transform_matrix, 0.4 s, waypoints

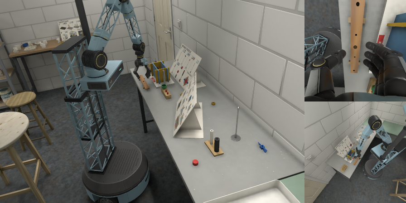R 254 452 82, 0 0 -100, 89 45 0, 55, tips 0 -40 176, 30 38 178, 0 38 178, -30 38 178. Base. Camera 855 -1483 1034, -23 82 -52, 97 21 -11
matrix: -0.454 0.891 -0.005 0.254 0.891 0.454 0.000 0.452 0.002 -0.004 -1.000 0.082; gripper: 0.055; thumb: 0.000 -0.040 0.176; index: 0.030 0.038 0.178; middle: 0.000 0.038 0.178; ring: -0.030 0.038 0.178
base: 0.000 0.000 0.000

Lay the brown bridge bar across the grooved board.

matrix: -0.455 0.890 -0.003 0.253 0.890 0.455 0.002 0.452 0.003 -0.002 -1.000 0.079; gripper: 0.056; thumb: 0.000 -0.041 0.176; index: 0.030 0.039 0.177; middle: 0.000 0.039 0.178; ring: -0.030 0.039 0.178
